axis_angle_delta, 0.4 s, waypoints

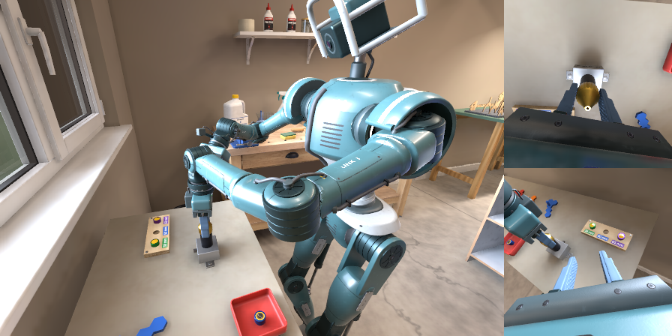R 460 -156 164, 56 47 -68, 64 -77 0, 42. L 468 15 94, 1 0 -100, 17 99 0, 38. Base. Camera 501 592 526, -26 -88 -41, -96 29 -1

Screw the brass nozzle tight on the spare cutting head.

right position: 0.0 0.0 0.0
left position: 0.2 0.0 0.0; rotation: 0.01 0.01 -1.00 51.6; gripper: 0.0
base: -0.1 0.0 0.0
